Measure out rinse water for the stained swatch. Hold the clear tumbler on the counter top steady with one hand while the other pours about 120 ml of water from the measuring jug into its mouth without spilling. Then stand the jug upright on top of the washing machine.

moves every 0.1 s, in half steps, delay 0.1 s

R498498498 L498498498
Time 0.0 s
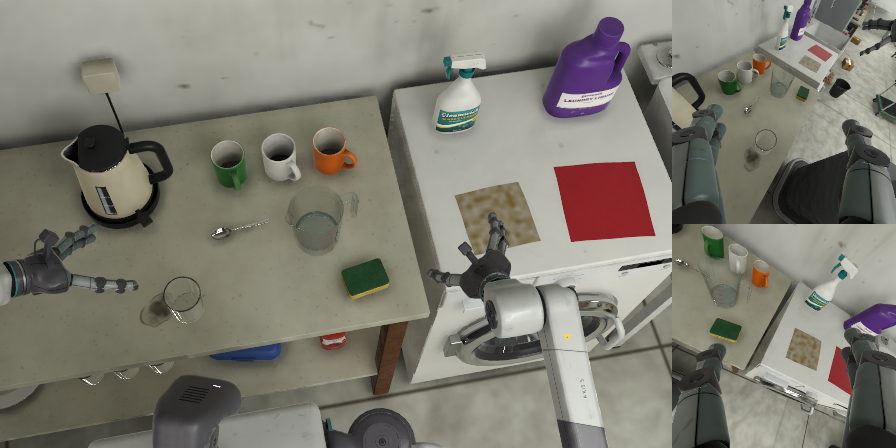C564 R561829401484565575575459551126t500425646i512574647m488574647e594819271 L401819392572553544562479425126t500575645i512426647m488426647e324859317

hold
R494496501500500502500
R485494506501498504500
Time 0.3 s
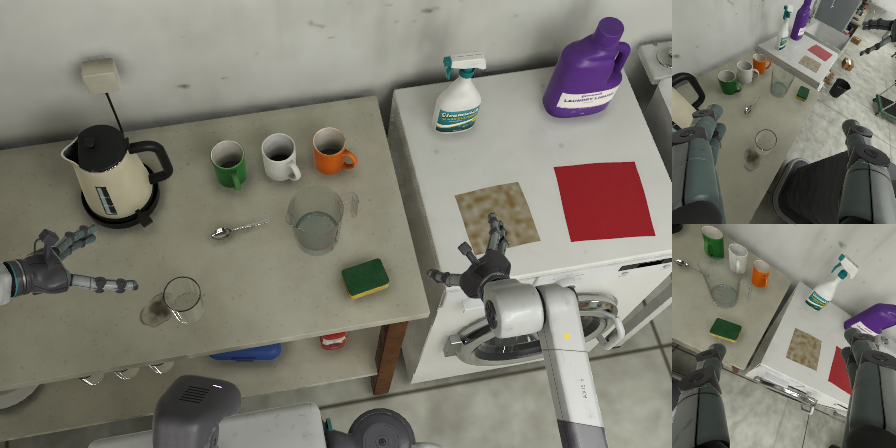C564 R561829401484565575575459551126t500425646i512574647m488574647e594818271 L401819392572554544562479425126t500575645i512426647m488426647e324859317

R474494512501498508500e509486516
R463496514500498512500e509476520
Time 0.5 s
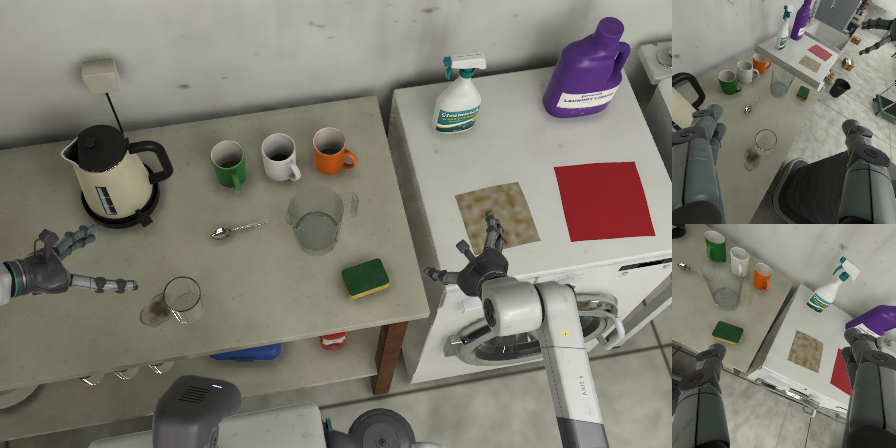C564 R559828402482564575576460552126t500425646i512574647m488574647e594818272 L401819392572554544562479425126t500575645i512426647m488426647e324859317

R450496518499496516500e512472526
R439496522498496522500e514474535
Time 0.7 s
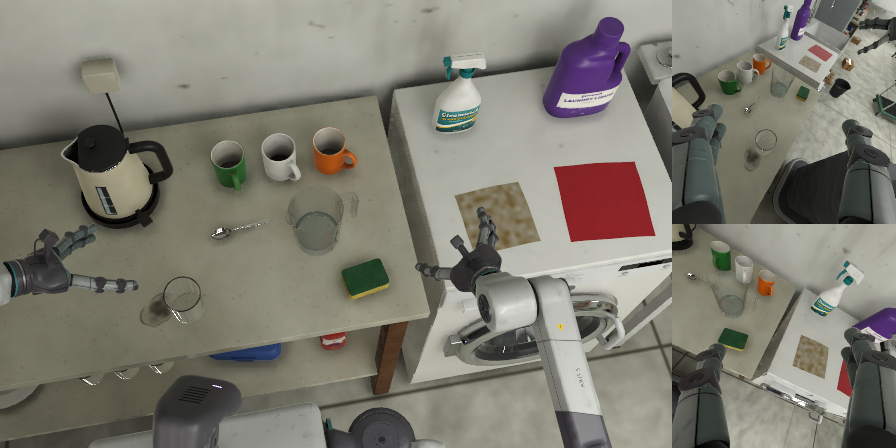C564 R554828404479564574577465553126t500425646i512574647m488574647e595816274 L401819392572554544562479425126t500575645i512426647m488426647e324859316

R429496526500496526500e515470543 L500496498
R421500525497496530500e517472545
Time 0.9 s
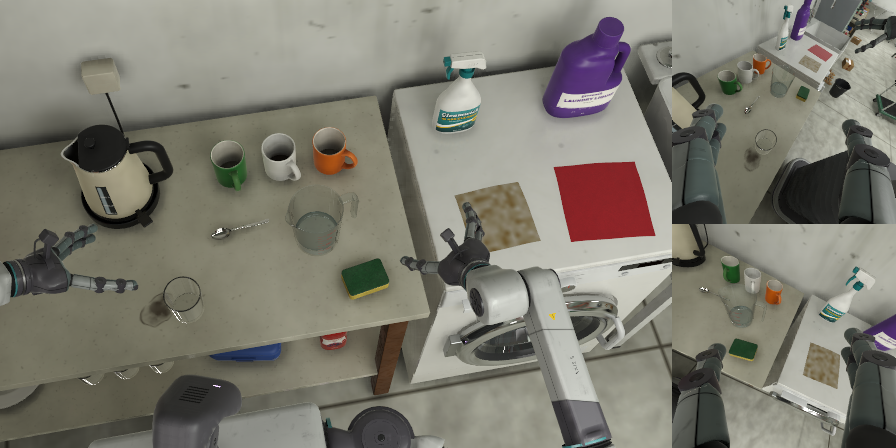C564 R547828407472562573579472554126t500425646i512574647m488574647e597813278 L401819392572554544562479425126t500575645i512426647m488426647e324859317

R411502523494496535500e515470557
R403504524491498541500e515474565
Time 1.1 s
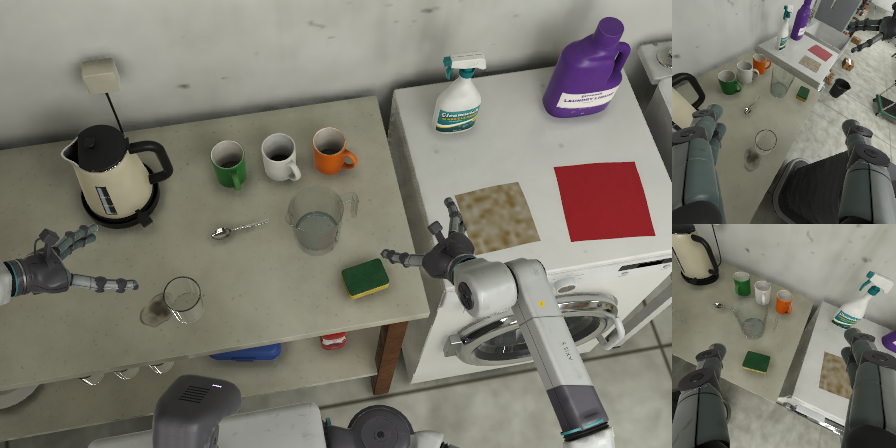C564 R538828410464559572581482556126t500425646i512574647m488574647e599809283 L401819392572554544562479425126t500575645i512426647m488426647e324859317

R397506521486498546500e514478571
R389508518483498552500e511484579
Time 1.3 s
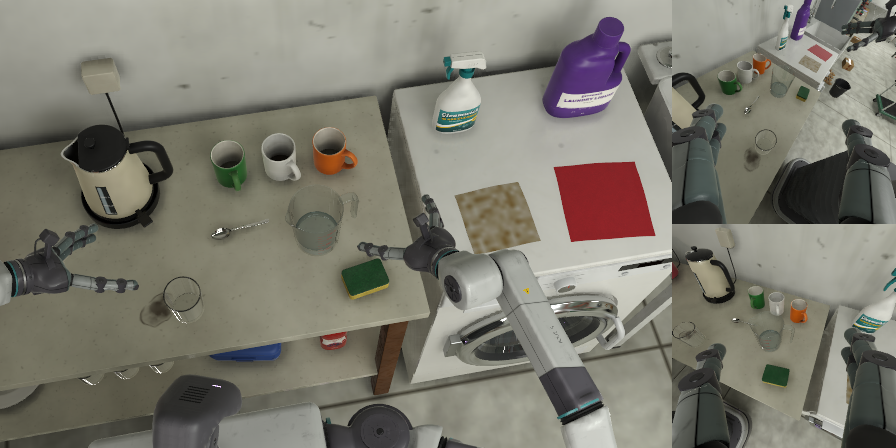C564 R527829413454556569583498556126t500425646i512574647m488574647e600806290 L402819392572554544562479425126t500575645i512426647m488426647e324859317

R390510516478502555500e508490583
R388512511471504560500e505502588
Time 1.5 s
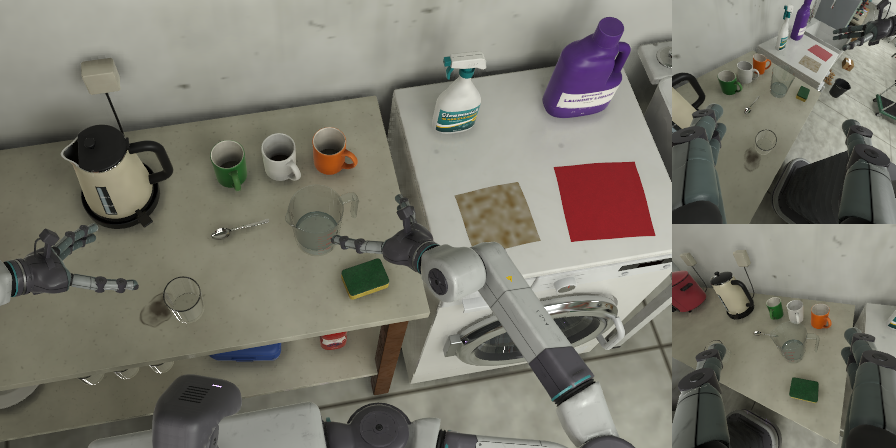C564 R515830415444551565581518556126t500425646i512574647m488574647e602804298 L401819392572554544562479425126t500575645i512426647m488426647e324859317

R391512508467506563500e501512589
R395514507462510567500e499522587
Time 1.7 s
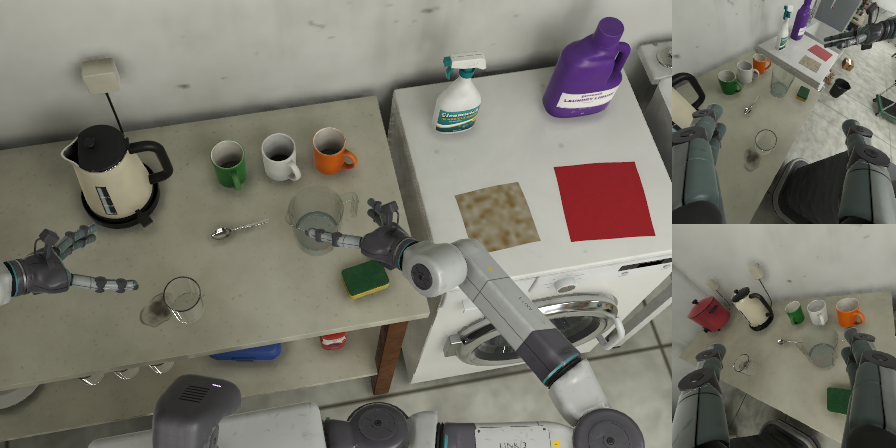C564 R503832417434544561575542551126t500425646i512574647m488574647e603804307 L401819392572554544562479425126t500575645i512426647m488426647e324859317

R402518506456514570500e495532586
R412520505451516571500e492546580
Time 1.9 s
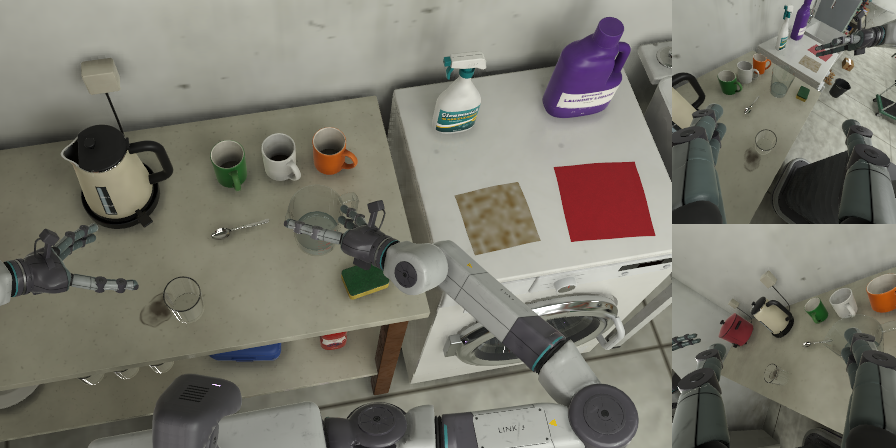C564 R492833418426535558563567540126t500425646i512574647m488574647e603806317 L401819392572554544562479425126t500575645i512426647m488426647e324859317

R422524507447520570500e487560575
R436528509444524568500
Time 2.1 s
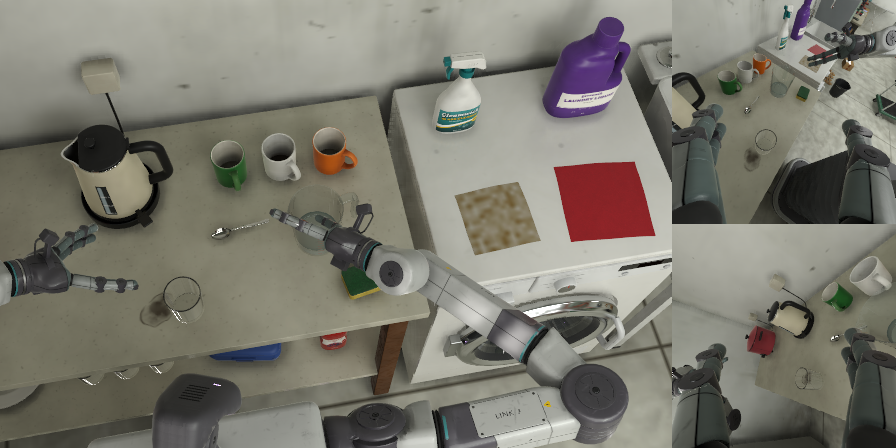C564 R483836419422526557545587522126t500425646i512574647m488574647e602811325 L401819392572554544562479425126t500575645i512426647m488426647e323859317

R447532511442526567500
R461534514442528565500e478582543
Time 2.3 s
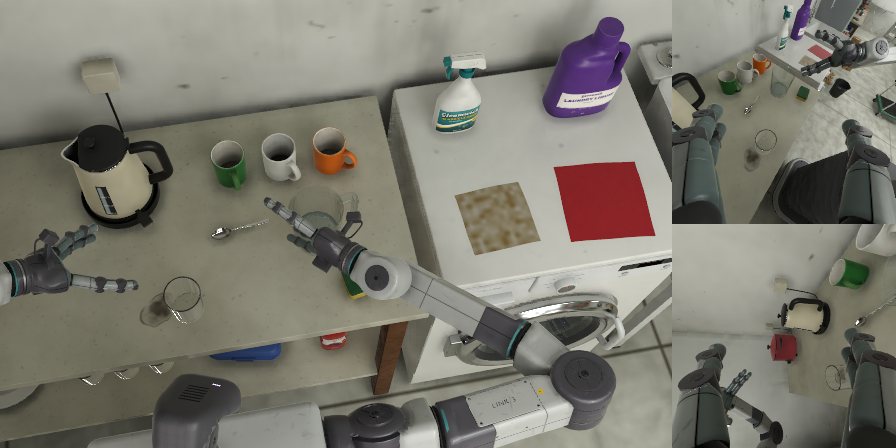C564 R476839421422518559521598498126t500425646i512574647m488574647e600818332 L401819392572554544562479425126t500575645i512426647m488426647e324859317

R475536516445530562500e477586530
R487544518443534559500e477590518
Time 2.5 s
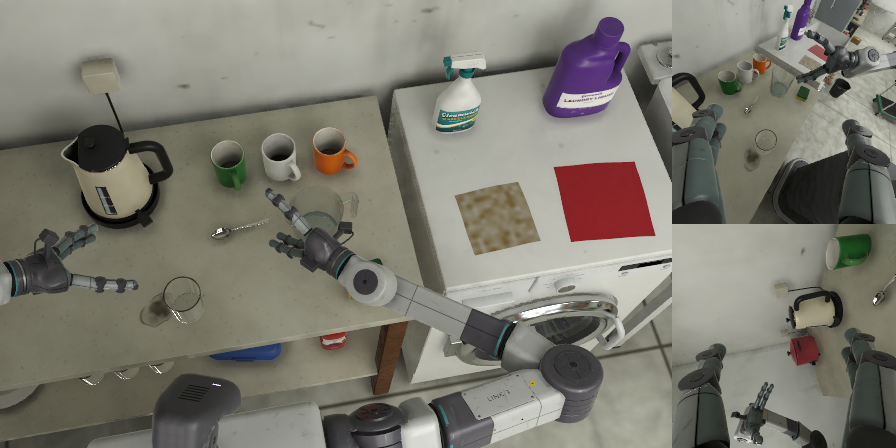C564 R472843423424513564497597477126t500425646i512574647m488574647e598825337 L401819392572554544562479425126t500575645i512426647m488426647e324859317

R499544520448534554500e476584508
R509546520451536550500e476580498
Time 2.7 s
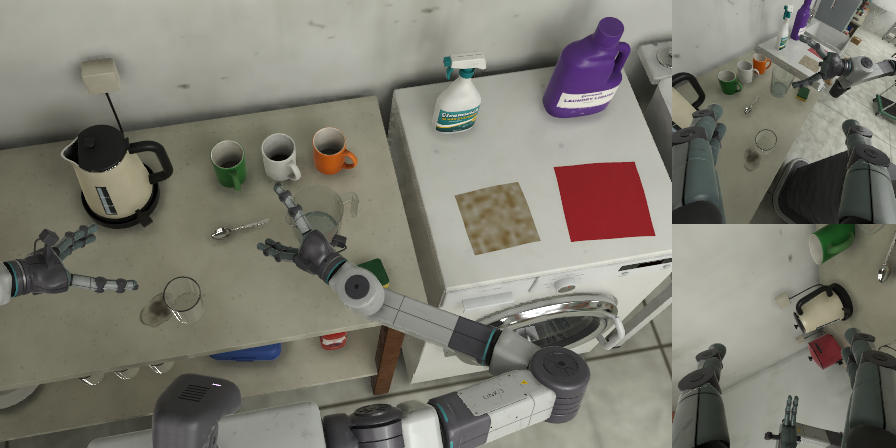C564 R471848425430511570473587459126t500425646i512574647m488574647e596835339 L401819392572554544562479425126t500575645i512426647m488426647e324859317

R519550518456536545500e476576488
R528552515458536542500e475572480
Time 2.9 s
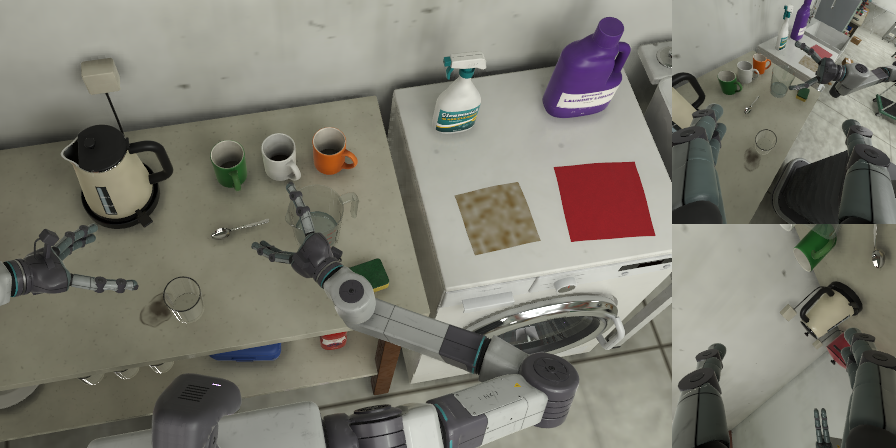C564 R473853428437512577452572450126t500425646i512574647m488574647e594843339 L401819392572554544562479425126t500575645i512426647m488426647e323859317

R534558512459538540500e476570474
R537560508459538538500e477564470
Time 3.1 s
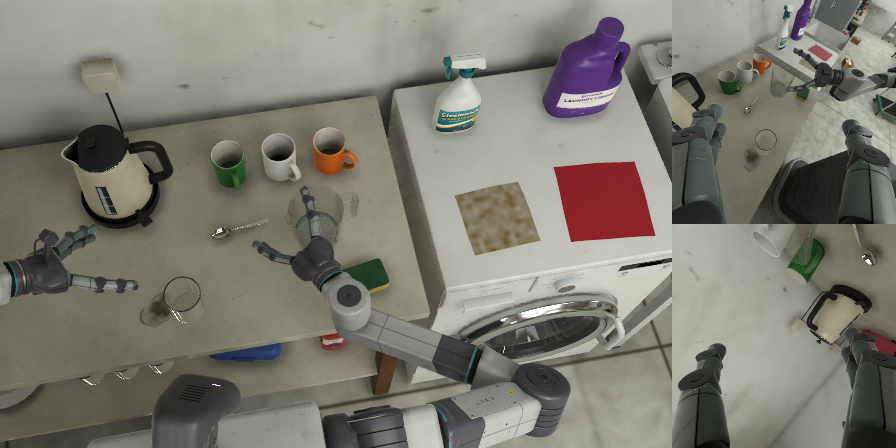C564 R476859430446515583435555447126t500425646i512574647m488574647e591851337 L401819392572554544562479425126t500575645i512426647m488426647e324859317

R540564503462536534500e477558466
R543562497467536529500e478550462
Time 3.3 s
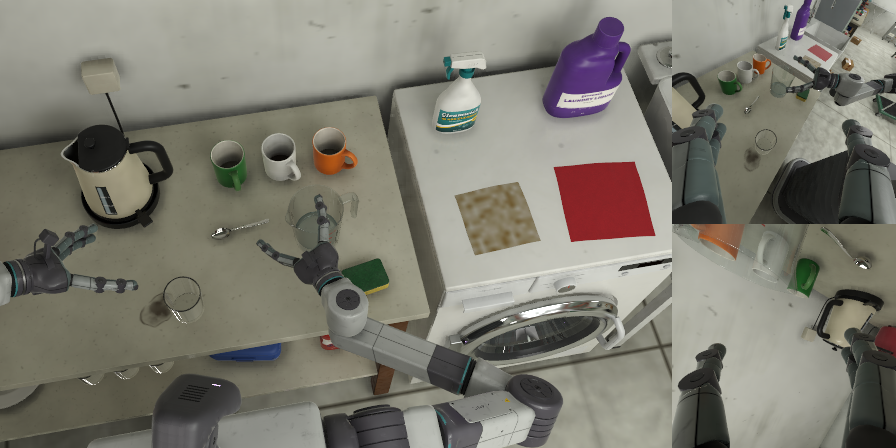C564 R480866431455521587422537450126t500425646i512574647m488574647e589857333 L401819392572554544562479425126t500575645i512426647m488426647e324859317

R542560493469534525500e480544464
R538554490472530522500e481538466
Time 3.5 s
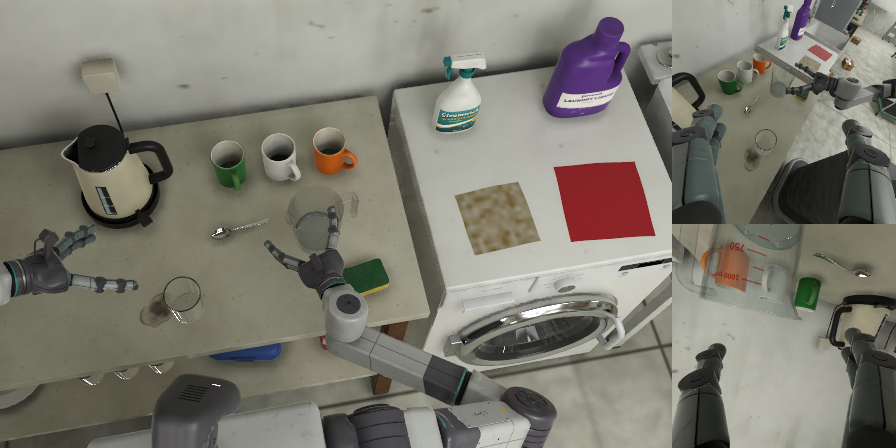C564 R485873431464528589413523457126t500425646i512574647m488574647e587862329 L401819392572554544562479425126t500575645i512426647m488426647e324859317

R534552490477526518500e483532469
R530542489481524515500e486526473
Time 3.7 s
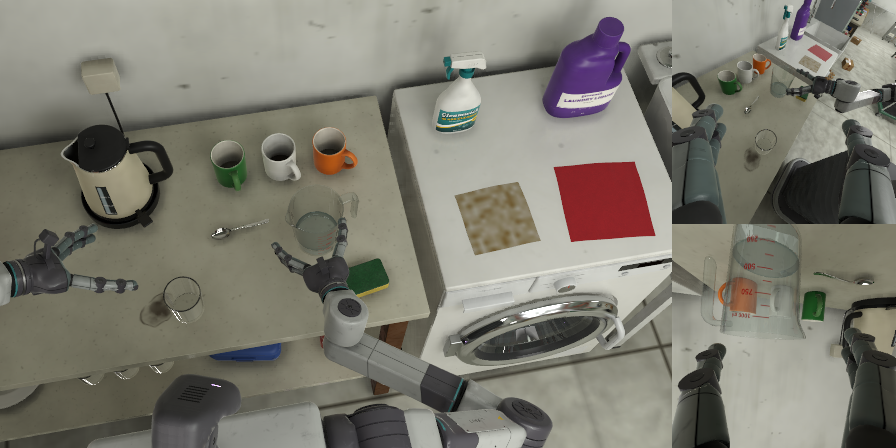C564 R489879430470534589407512465126t500425646i512574647m488574647e585866325 L401819392572554544562479425126t500575645i512426647m488426647e324859317

R526532488484518511500e488520478
R520524489488514508500e491514484
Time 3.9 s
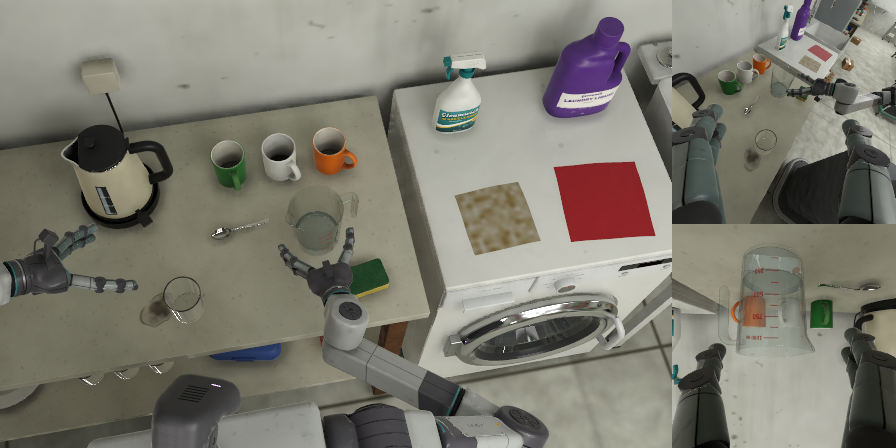C564 R493884429476538589404505472126t500425646i512574647m488574647e584869322 L401819392572554544562479425126t500575645i512426647m488426647e324859317

R514518492491510505500e493510491
R507508495
